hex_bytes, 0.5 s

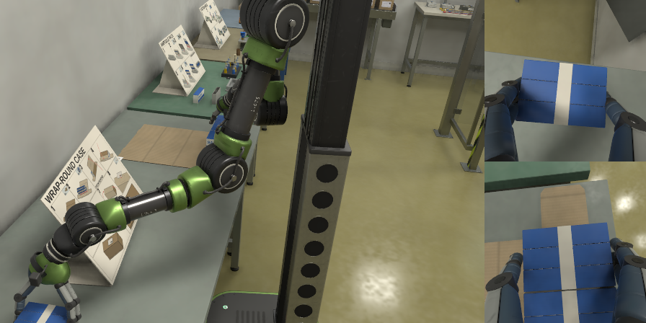R -8 832 1818, 7 88 47, 99 0 -15, 126, tips 0 -75 146, 12 74 146, -12 75 146. L -385 832 725, -5 88 -47, -99 0 12, 106, tips 0 59 147, 12 -63 147, -12 -64 147. Base. Camera 908, 3 49 87, 100 -6 0

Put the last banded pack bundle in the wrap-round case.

A0C8014398008008000008008008008008008008008008007046445307F2741A694808008008008008487F38008467EF800800800
